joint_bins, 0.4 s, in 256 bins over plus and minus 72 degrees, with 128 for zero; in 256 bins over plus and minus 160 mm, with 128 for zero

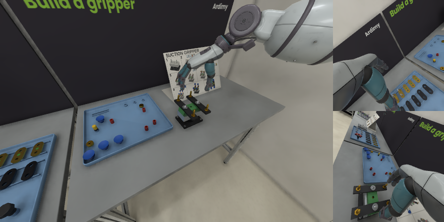R joints 150 70 -107 113 118 -60 -28, 640 -261 188, 1 1 -100, 40 92 1, 89, tips 21 3 153, 33 113 155, 9 111 154. L joints 44 82 37 115 88 -104 21, 505 547 357, 0 0 -100, -100 0 0, 119, tips 21 14 152, 30 -130 154, 6 -130 154. Torso joints 363. Base. Head -15 42. Camera 238 -22 440, 72 -19 -67, -26 -97 0

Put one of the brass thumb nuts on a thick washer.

126 116 127 123 128 135 131 122 128 138 128 129 117 128 128 117 128 128 128 128 128 128 128 128 255 128 128 128 128 128 128 128 128 128 129 128 128 128 128 128
